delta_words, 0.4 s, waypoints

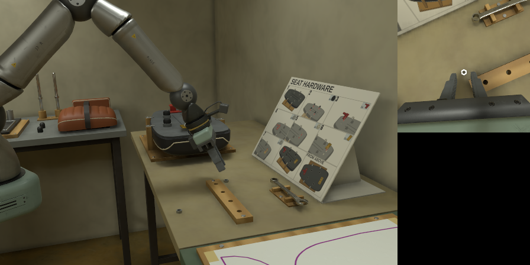R 49 365 1052, 44 90 -3, -6 0 -100, 28. Base. Camera 418, -1 25 97, 100 4 0

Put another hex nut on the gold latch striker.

R right 17 down 37 near 1 tipaway 0 B500500500
